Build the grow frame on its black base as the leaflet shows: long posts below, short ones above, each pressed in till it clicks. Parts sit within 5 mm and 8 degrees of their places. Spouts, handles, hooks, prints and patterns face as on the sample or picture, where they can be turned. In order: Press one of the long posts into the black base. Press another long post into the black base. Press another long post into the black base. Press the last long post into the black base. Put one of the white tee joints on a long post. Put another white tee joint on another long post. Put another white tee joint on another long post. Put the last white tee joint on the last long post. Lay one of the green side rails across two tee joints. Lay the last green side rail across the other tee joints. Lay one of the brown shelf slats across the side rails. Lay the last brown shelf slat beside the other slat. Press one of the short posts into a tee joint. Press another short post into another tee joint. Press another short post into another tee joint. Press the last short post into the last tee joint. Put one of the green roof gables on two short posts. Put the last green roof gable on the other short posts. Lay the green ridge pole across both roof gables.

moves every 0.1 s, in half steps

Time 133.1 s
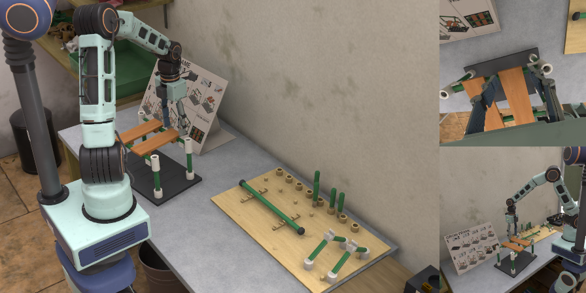C534 R458741643501600501570501429071e420624579

R569470476501502498500
R590484472502502497500
R598492467504504495464
R598500467505504494500
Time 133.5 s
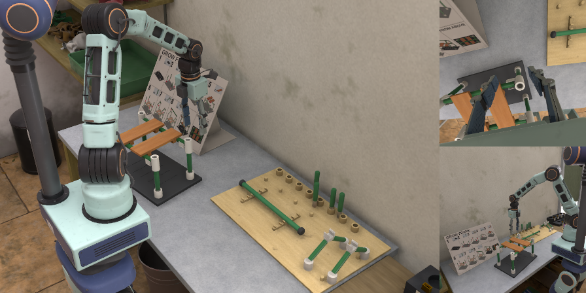C534 R478738637503600504568501427068e426623576

R598504467505504494500e527506507
R600508469505504494500
R598510470505504494500
R598512467505504494500
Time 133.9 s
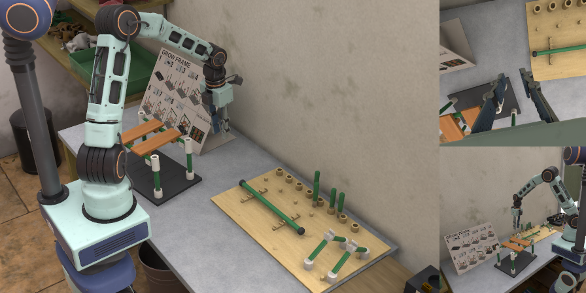C534 R500740630507599507566501425035e433624578

R597512469505504494500
R598514467505506494500
R598516467505506494500
R598516467505504494500
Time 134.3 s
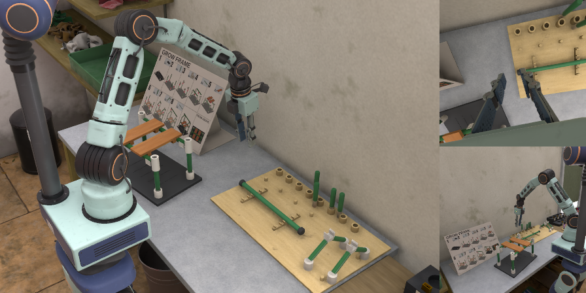C534 R521743623512599510563501423035e444628580

R597516469505504494500
R597518469503504492500
R597520469503504492500
R597520469505504494500e556534504
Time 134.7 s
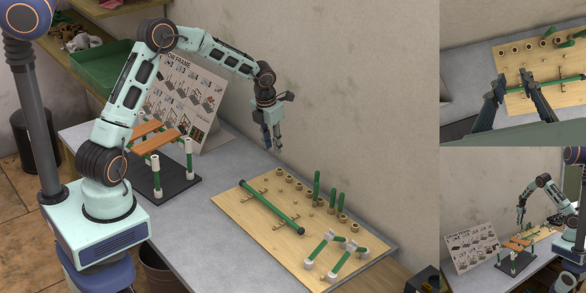C534 R543747616516598512561500421035e457634581

R598520467506504492500
R598522467506504492500
R595524468505504494500
R597526469504504495500
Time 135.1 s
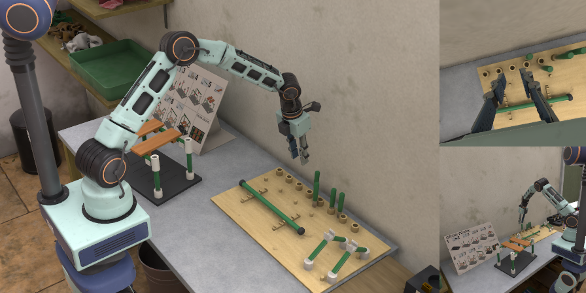C534 R564752609520597515559500419035e471643580

R587528472502502494500
R565526478
R538518488502502497500
R518508496
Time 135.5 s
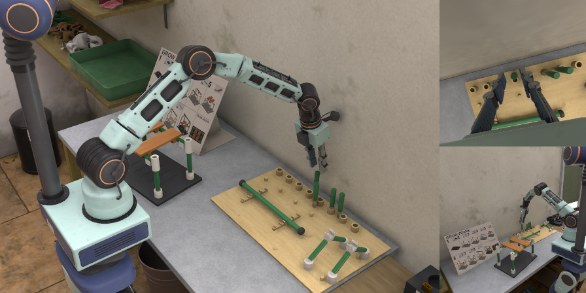C534 R577757605522596516558500418035e482653578

R503502500
hold
hold
hold
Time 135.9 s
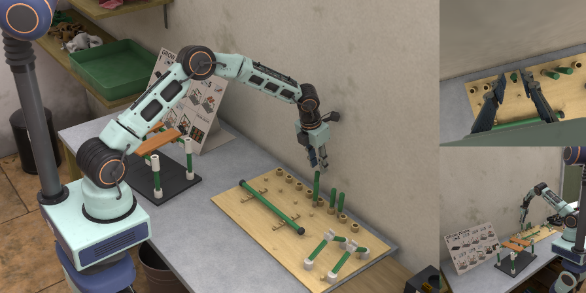C534 R577757605523596516557500418035e482653578

R500528500
R500556503
R502558501
R500540500
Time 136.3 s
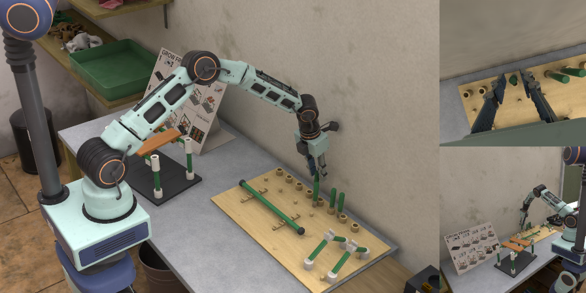C534 R577767605523596516557500418035e485657579

R498520499
hold
hold
R500498500500498500465
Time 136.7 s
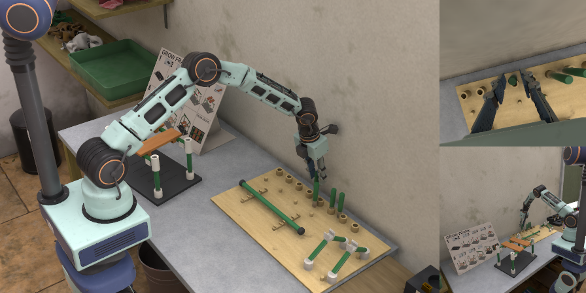C534 R577769605523596516558500418035e485658579

hold
hold
hold
hold
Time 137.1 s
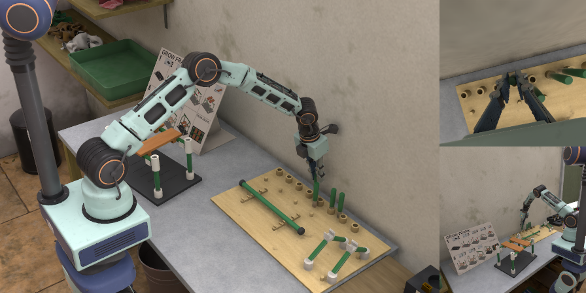C534 R577768605523596516558500419015e485658579

hold
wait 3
R500502500e505496486
Re511492471
Re516490465
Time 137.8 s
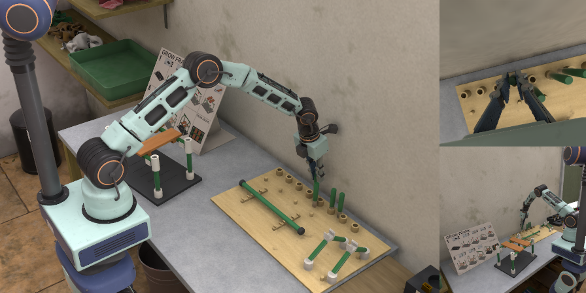C534 R577768605523596516558500419015e486657576

Re515490462
R501494498e512490467
R501468498500500500500e499482477
R494438501
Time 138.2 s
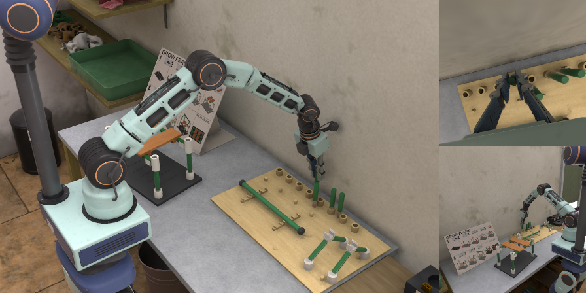C534 R577764605523596516558500419015e488654570

R475420507
R455418511
R431428517
R415438522
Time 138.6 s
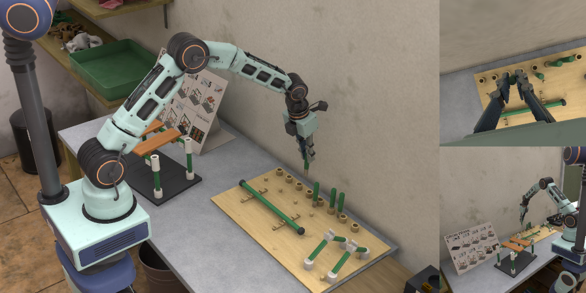C534 R565747608524596516558500419015e478641568

R408448525
R405456525
R402462525
R401466524
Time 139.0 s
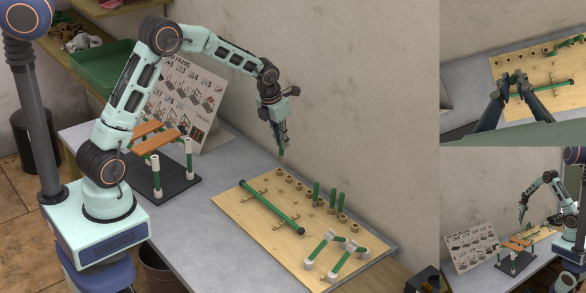C534 R544738613524596516558499419015e461629567

R400468526
R400470526
R398472527
R400474526
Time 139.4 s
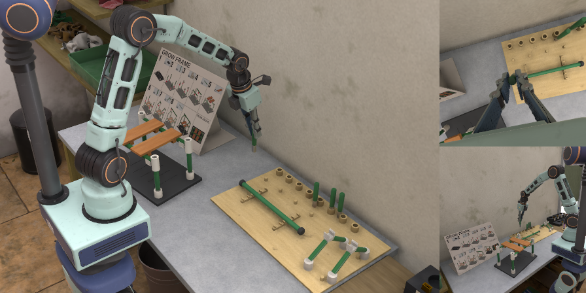C534 R522731619524596516558499419015e446621563

R400476526
R398478527
R398480527
R398480527
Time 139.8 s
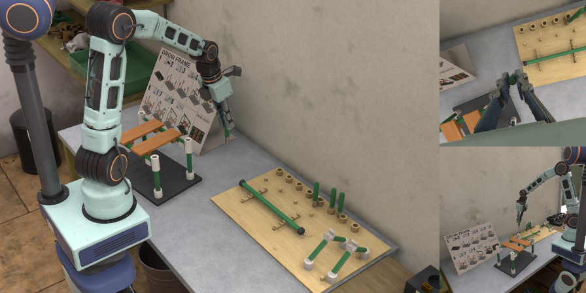C534 R499726624523596516558499419015e434616556

R397480526
R398482525500500500500
R400484526
R398486527
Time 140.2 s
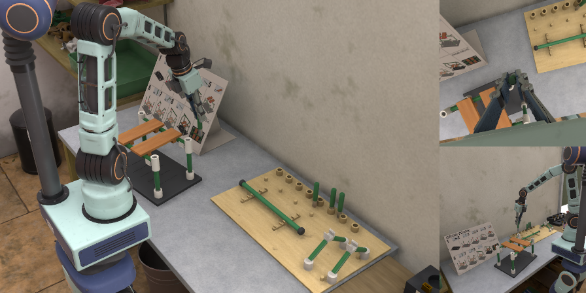C534 R477722630524596516558499419015e427614549

R396486528
R396488528
R396488528
R397490529
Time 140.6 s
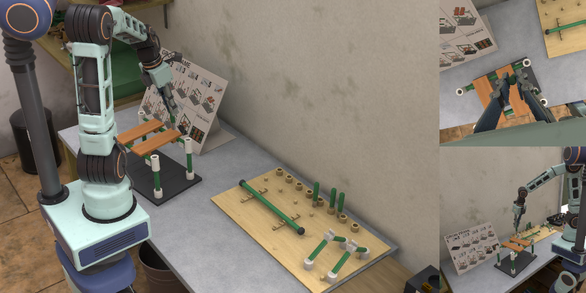C534 R454720636524596516558499419015e423613547

R397492526
R397494526
R396494528502500501500
R396496528
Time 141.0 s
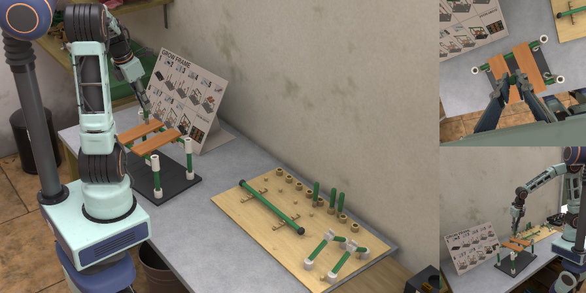C534 R431718641524596516558499418015e420614550

R396500528
R396504528
R398510527
R404516527
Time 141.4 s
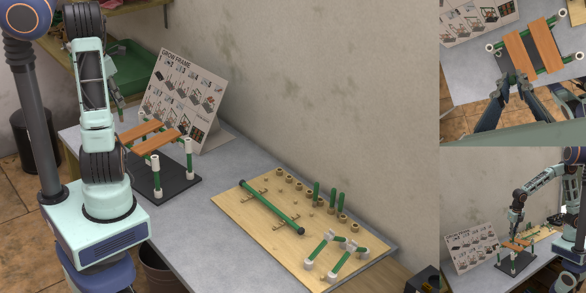C534 R408720647524596516558499418015e417616558

R423526521
R448530514
R477518508502500501500
hold
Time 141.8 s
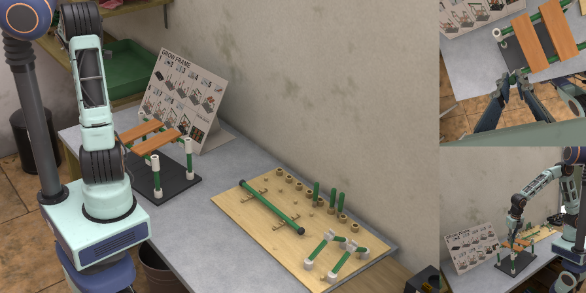C534 R399724650524596516558499418015e413618566

R501500498
hold
R500504500
R500514497
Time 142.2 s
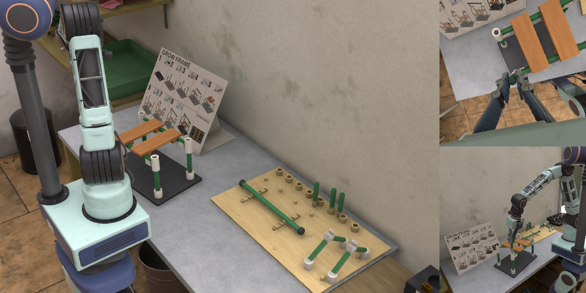C534 R399725650523596516558499418015e413618565

R501526496
R500532497
R500534500
R502534501
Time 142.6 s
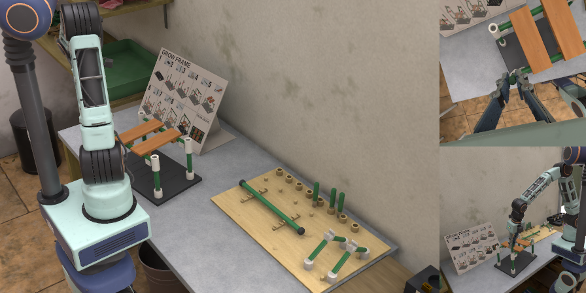C534 R399732649523596516558500418015e412619568

R502532501
R503534500
R506542502
R504544501
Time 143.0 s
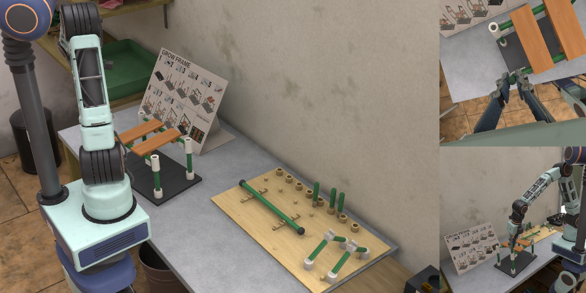C534 R399733649523596517558501418015e412619569

hold
hold
R503516500
R501494498
R501488498
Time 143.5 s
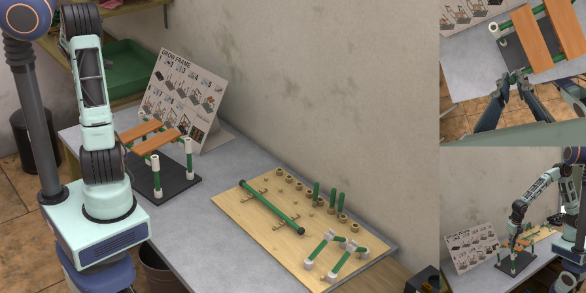C534 R399733650523596516558500418015e412619568

hold
hold
hold
hold
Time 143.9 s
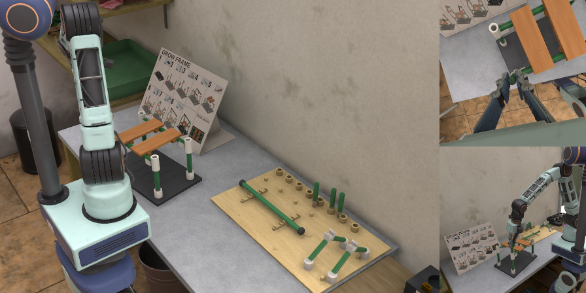C534 R399732650523596516558500418015e412619568

R500508497
R500518497
R500518497
hold
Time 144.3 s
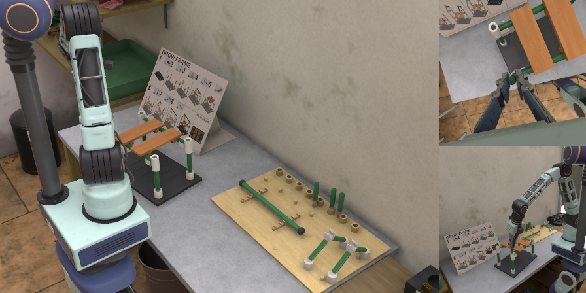C534 R399733649523596517558500418015e412619569

R501506498
R501502498497500500514
hold
hold
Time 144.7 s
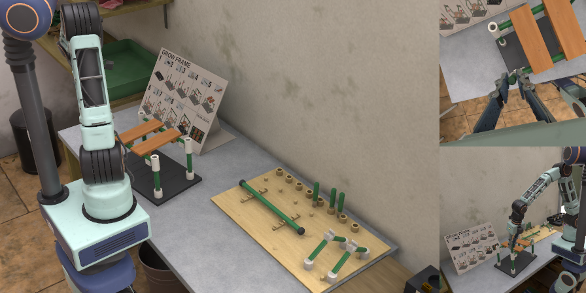C534 R399733649523596516558500418024e412619569

hold
R500494500
R500470500
R501444498
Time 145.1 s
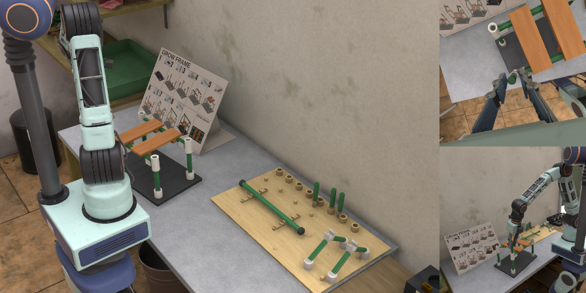C534 R399730649523596516558499418029e413619567

R510438497
R523448492
R555468483
R584486472499500502505
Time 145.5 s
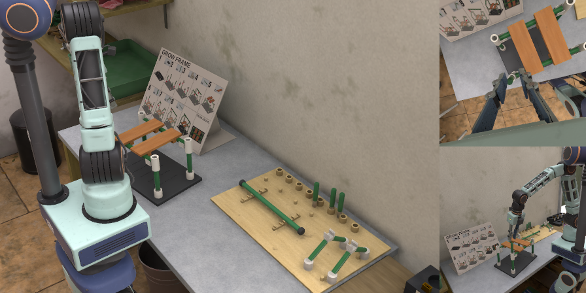C534 R405719647523596516558500418029e416616560

R600498464
R603506464496500502500
R603512464495500504500
R603514464496500505500
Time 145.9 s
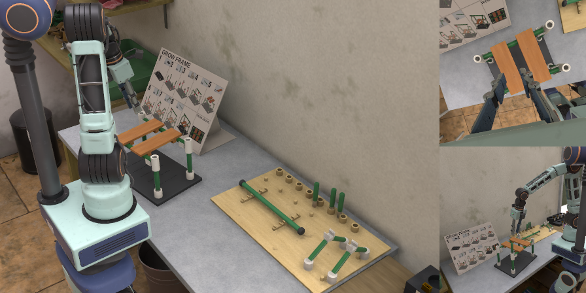C534 R427720640520597514558500419034e420614550

R603514464498500503500
R603516464496500502500
R602520465495500504500
R602520465495500504500
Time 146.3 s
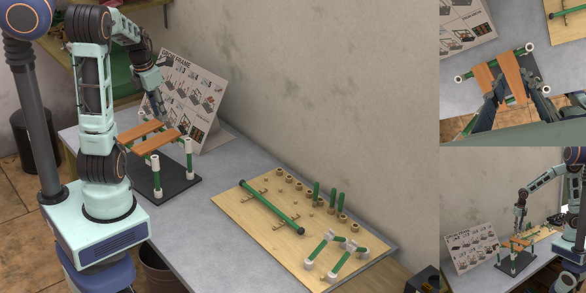C534 R450723632517598512558500419034e423613547

R603520464496502502500
R602520465498502503500
R599522466496500505500
R602522465
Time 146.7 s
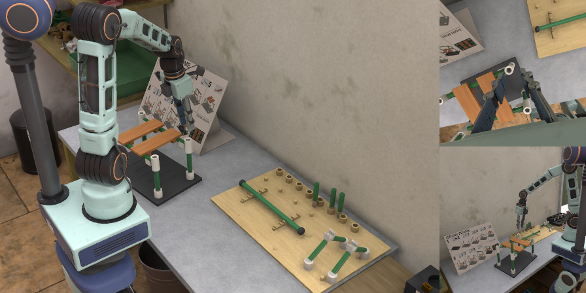C534 R472728625513599510558500418034e427614550

R602524465496500502500
R600522464495500504500
R600524464496500505500
R602524465498500503500
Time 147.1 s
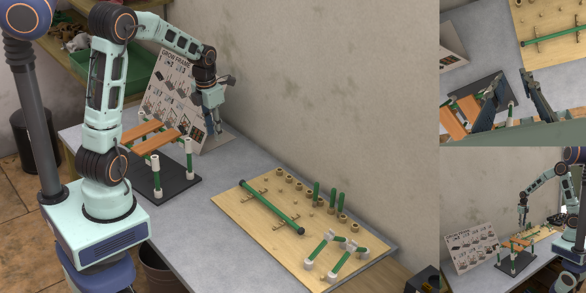C534 R495733617510599507558500418034e436617557

R602524465498500503500
R599524466498500503500
R602526465496500502500
R601526467496500502500
